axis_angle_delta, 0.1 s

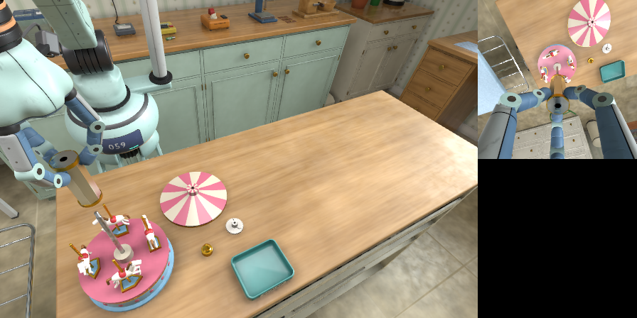R 550 -33 308, 0 1 -100, 76 65 1, 25, tips 0 -19 146, 18 10 145, -18 10 146. Base. Camera 842 59 548, -62 33 -71, 45 89 3

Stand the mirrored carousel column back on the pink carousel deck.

position: 0.9 -0.1 -1.1; rotation: -0.01 -0.13 0.99 1.0; gripper: 1.0; thumb: 0.0 1.2 -0.5; index: -1.5 -0.7 -0.8; middle: 1.7 -1.0 -0.8
base: 0.0 0.0 0.0
